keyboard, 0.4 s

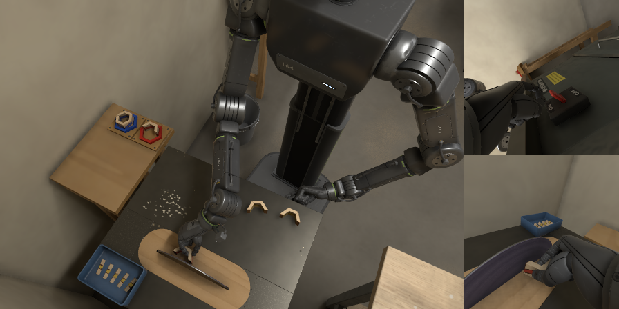R -142 944 203, -5 86 -50, -100 -5 2, 0, tips 13 30 104, 13 47 105, 5 37 56, -9 35 50, -18 34 45. L 195 1058 376, -66 26 -70, 72 0 -69, 0, tips 28 -65 79, 24 -92 102, 4 -33 53, -8 -31 49, -19 -31 46. Base. Camera 1878, -2 87 49, 100 2 0

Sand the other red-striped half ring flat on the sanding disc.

-
